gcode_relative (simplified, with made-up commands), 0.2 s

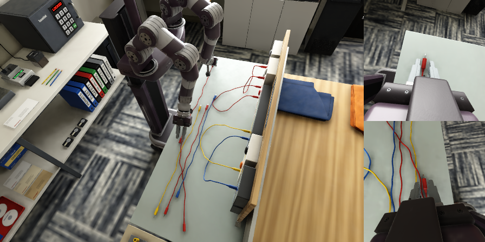R 285 -365 30, 4 -65 -76, -100 -8 1, 23. L 282 234 35, 0 65 -76, 100 1 0, 23. Base. Camera 602 -826 1031, -29 47 -84, 92 37 -12

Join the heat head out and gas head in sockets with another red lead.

T1 G91 G1 X-9.9 Y-1.2 Z-2.8
T2 G91 G1 X-0.7 Y1.5 Z-8.2
